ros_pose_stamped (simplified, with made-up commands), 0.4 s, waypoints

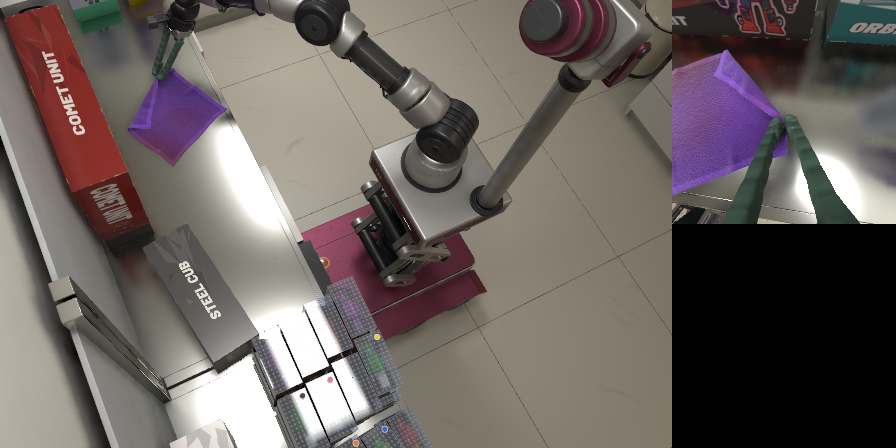R 596 -520 413, 48 10 -87, 29 -96 5, 3. Camera 764 551 1837, -26 -31 -91, -89 45 10
pose: {position: {x: 0.5964, y: -0.5204, z: 0.4130}, orientation: {x: -0.955, y: -0.148, z: -0.256, w: 0.014}}
gripper: {position: 0.0026}

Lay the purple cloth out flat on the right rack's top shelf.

pose: {position: {x: 0.5967, y: -0.5213, z: 0.4139}, orientation: {x: -0.955, y: -0.148, z: -0.256, w: 0.014}}
gripper: {position: 0.0137}
